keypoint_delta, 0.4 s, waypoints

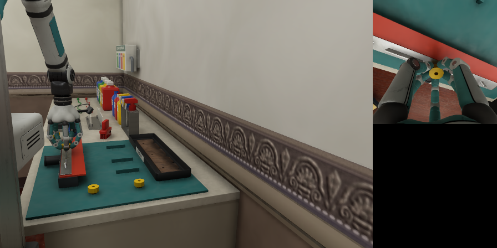R -426 330 1003, -1 100 0, -17 0 -99, 24, tips 0 -19 146, 20 -6 146, 13 18 146, -11 16 146, -16 -5 145. Camera 411, 1 23 97, 100 -3 0

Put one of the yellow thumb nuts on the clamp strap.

R501506500512500477487500522t500525483i464512472m481468473r520472475l525511482
